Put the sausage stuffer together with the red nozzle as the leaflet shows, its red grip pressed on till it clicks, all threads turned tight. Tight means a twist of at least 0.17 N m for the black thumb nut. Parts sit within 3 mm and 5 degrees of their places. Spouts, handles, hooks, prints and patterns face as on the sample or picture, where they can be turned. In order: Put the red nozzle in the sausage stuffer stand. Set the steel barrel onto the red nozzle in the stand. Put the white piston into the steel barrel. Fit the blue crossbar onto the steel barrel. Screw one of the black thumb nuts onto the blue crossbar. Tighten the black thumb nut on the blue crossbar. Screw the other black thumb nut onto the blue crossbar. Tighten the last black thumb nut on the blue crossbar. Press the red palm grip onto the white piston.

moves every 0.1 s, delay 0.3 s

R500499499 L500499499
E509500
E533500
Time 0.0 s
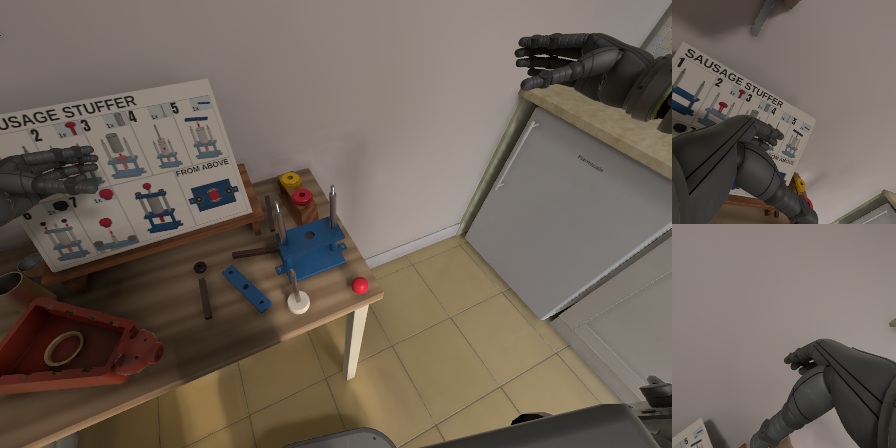C549 R562537349407522530529490595081t513490603i518589604m503590605r489590602l476588586e616589270 L419562325582525552555492417081t513510603i518411604m503411605r489410602l476412586e378575214 E490550

E566500
E600500
E625501
E636501
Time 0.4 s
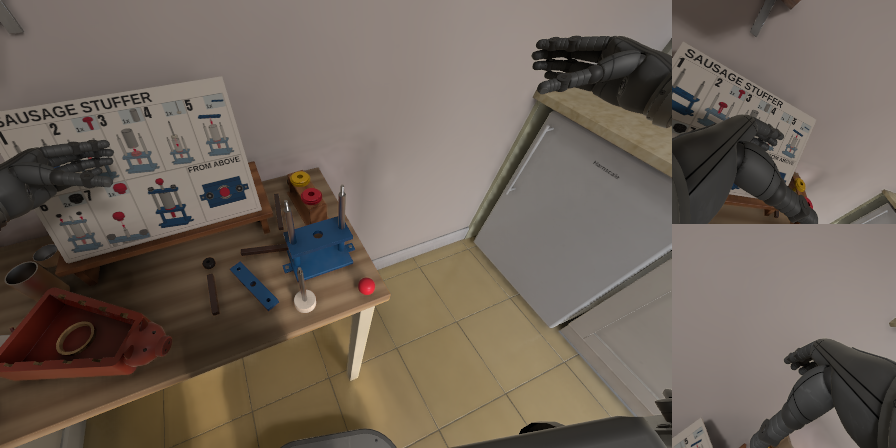C549 R570537345410523537535491593081t513490603i518589604m503590605r489590602l476588586e619589263 L425562331585525546549492413081t513510603i518411604m503411605r489410602l476412586e377575223 E494550

E632501
E613500
E580500
hold
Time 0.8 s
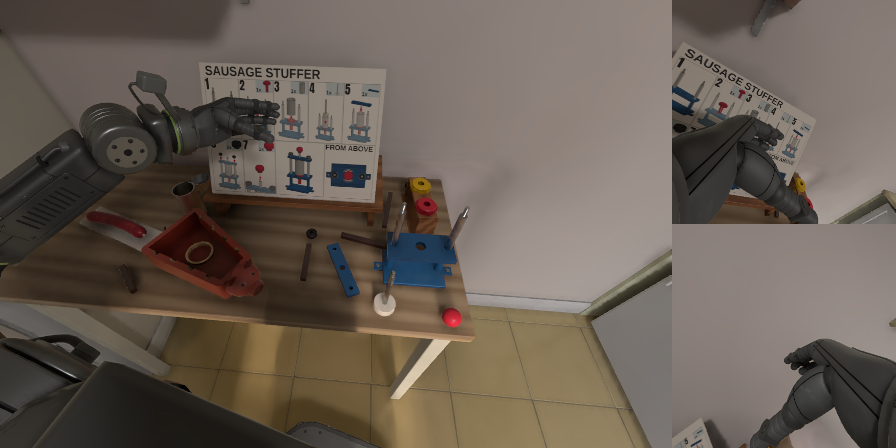C549 R618537297439523576576490564081t513490603i518589604m503590605r489590602l476588586e620589202 L485562356597525499501492400081t513510603i518411604m503411605r489410602l476412586e390575286 E523550

hold
L499500499
hold
hold
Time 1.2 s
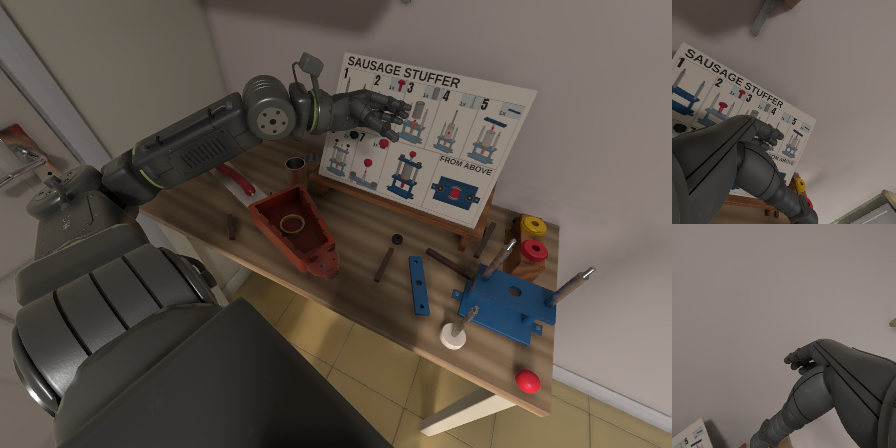C549 R633537256468523592593490535081t513490603i518589604m503590605r489590602l476588586e604589165 L527562355591525467468492406081t513510603i518411604m503411605r489410602l476412586e415575320 E542550

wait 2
E494501
E472505
E439511
E406517
E383520
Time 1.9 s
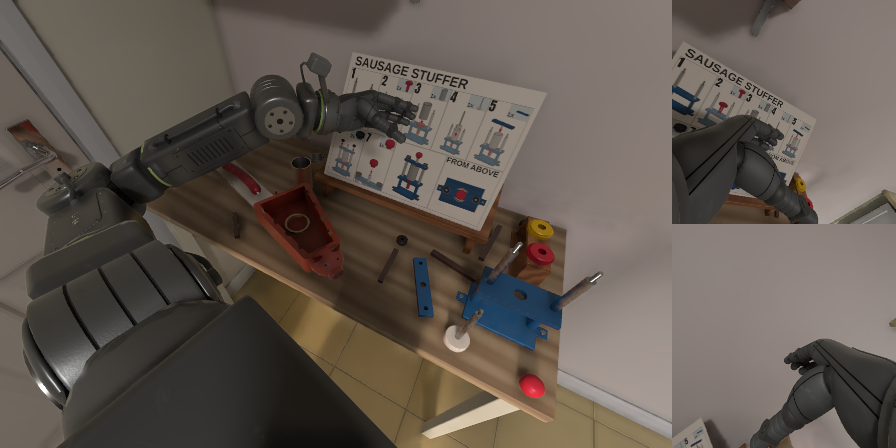C549 R633537255469523592594490534081t513490603i518589604m503590605r489590602l476588586e603589164 L528562355591525466467492406081t513510603i518411604m503411605r489410602l476412586e415575321 E543550

E377521
E390519
E419514
hold
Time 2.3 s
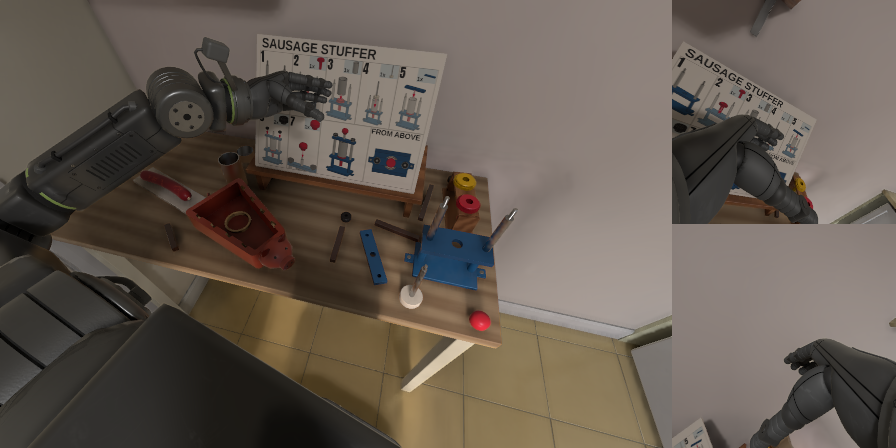C553 R619536296441523577578490562081t513490603i518589604m503590605r489590602l476588586e619588200 L487561358597525497499492400081t513510603i518411604m503411605r489410602l476412586e391574289 E524553

hold
hold
hold
hold
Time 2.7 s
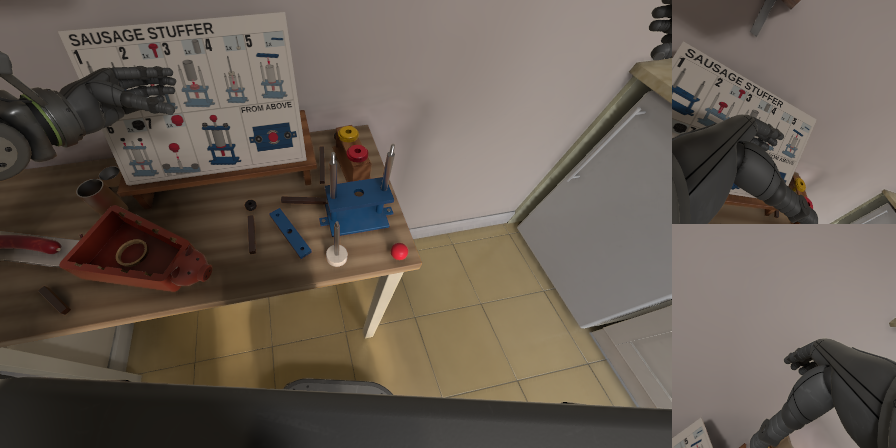C556 R585535336416523549548491587081t513490603i518589604m503590605r489590602l476588586e622587248 L440560343591525534537492407081t513510603i518411604m503411605r489410602l476412586e378573242 E501557

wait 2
R500499498 L500498499
R500495498e500496500 L500495499e500495500
R500490498e500490500 L500489499e500490500
R500482499e500483500 L500483498e500483500
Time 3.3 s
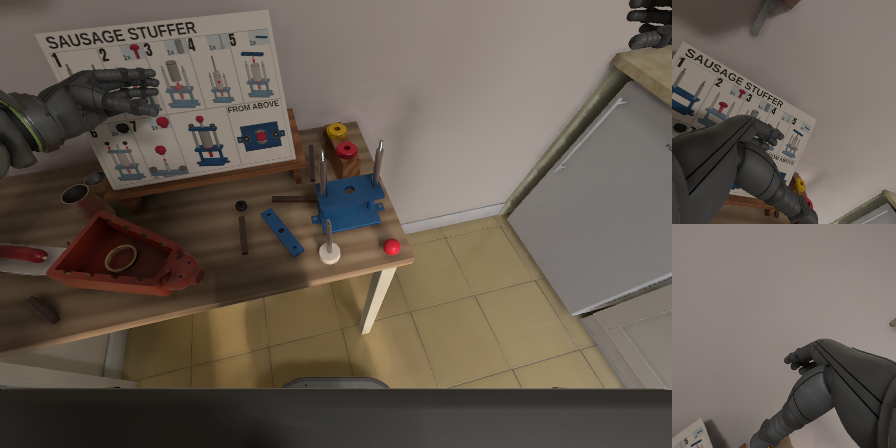C557 R583535338414523547546490588081t513490603i518589604m503590605r489590602l476588586e622587251 L437560341590525536539492408081t513510603i518411604m503411605r489410602l476412586e377573239 E500557

R500476499e500477500 L500476498e500477500
R500470499e501471501 L500470498e499471501
R500466499e502468502 L500466499e499468502
R500468499e502469501 L500468499e499469501
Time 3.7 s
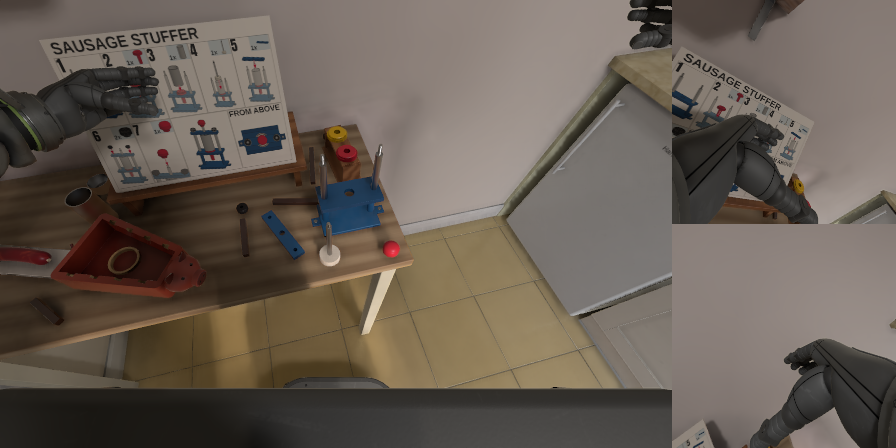C557 R583534338414523547546491588081t513490603i518589604m503590605r489590602l476588586e622588251 L437559341590525536539492408081t513510603i518411604m503411605r489410602l476412586e377574239 E500557

R500470499e501471500 L500470499e500471501
R500471498e501471500 L500470499e500471501
R500472498e500473500 L500471499e500472500
R500472498e500472500 L500472498e500472500
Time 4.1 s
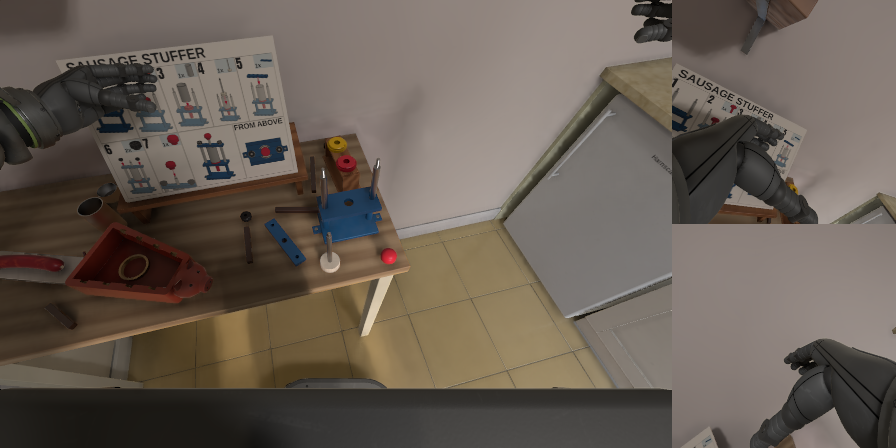C557 R583533338415523547546490588081t513490603i518589604m503590605r489590602l476588586e622587252 L437558341590525536539492408081t513510603i518411604m503411605r489410602l476412586e377573240 E500557

R500472499e500472500 L500472498e500472500
R500472499e500473500 L500473498e500473500
R500472499e500473500 L500472499e500473500
R500472499e500473500 L500472499e500472500
